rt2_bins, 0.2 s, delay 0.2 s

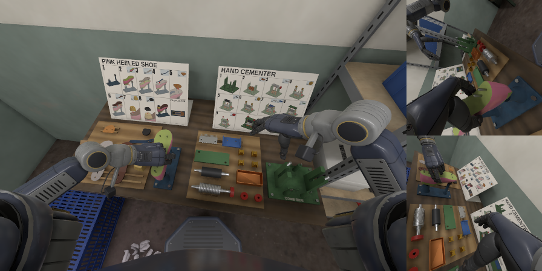R 362 -204 251, 0 0 -100, 76 64 0, 96, tips 15 -12 123, 21 106 124, 4 106 125, -13 107 122, -28 104 102. L 369 157 135, 51 -6 -86, 8 100 -2, 42, tips 11 -18 124, 24 -73 125, 6 -77 126, -10 -43 56, -22 -42 50. Base. Head 0 57. Camera 103 -1 697, 54 0 -84, 0 -100 0

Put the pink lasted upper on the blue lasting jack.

0 128 128 128 128 128 128 0 128 128 128 128 128 128 128 128 128 128 128 128 128 128 128 128 128 139 128 128 128 115 128 132 128 128 124 128 128 124 128 128 128 129 128 128 128 128 128 128 128 128
